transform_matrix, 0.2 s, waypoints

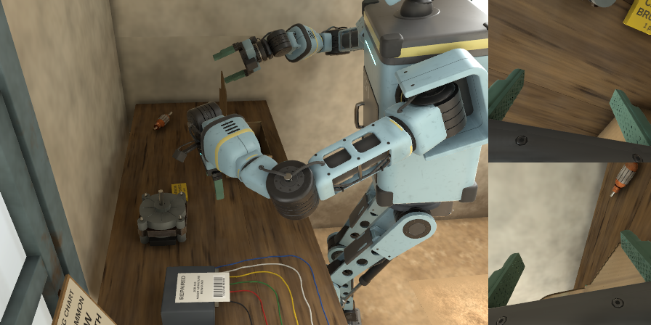R 533 -272 262, 88 25 -39, -25 -46 -85, 110. L 494 154 107, -9 -6 -99, 41 -91 2, 98. Base. Camera 343 1031 812, 7 -81 -58, -99 -10 3
right matrix: 0.396 -0.247 0.885 0.533 -0.849 -0.465 0.250 -0.272 0.349 -0.850 -0.394 0.262; gripper: 0.110
left matrix: 0.909 0.406 -0.089 0.494 0.402 -0.914 -0.060 0.154 -0.106 0.019 -0.994 0.107; gripper: 0.098
base: 0.000 0.000 0.000

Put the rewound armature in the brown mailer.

right matrix: 0.394 -0.246 0.886 0.532 -0.850 -0.464 0.250 -0.272 0.350 -0.851 -0.392 0.263
left matrix: 0.910 0.406 -0.086 0.492 0.402 -0.914 -0.060 0.153 -0.103 0.020 -0.994 0.108
base: 0.036 -0.005 -0.078
